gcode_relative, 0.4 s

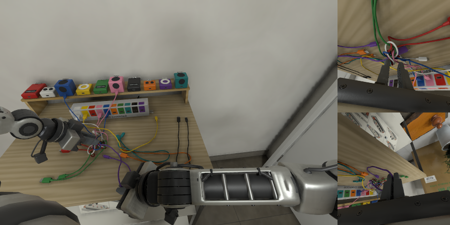R 210 220 73, -5 71 -70, -100 -7 0, 2. L 306 432 62, 53 -18 -83, 35 94 2, 18. Base. Head 25 42. Camera 116 35 504, 67 31 -67, 42 -91 0

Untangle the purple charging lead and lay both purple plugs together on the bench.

T1 G91 G1 X0.0 Y0.0 Z0.0 A0.0 B0.0 C0.0 S0.2
T2 G91 G1 X-1.5 Y0.1 Z2.3
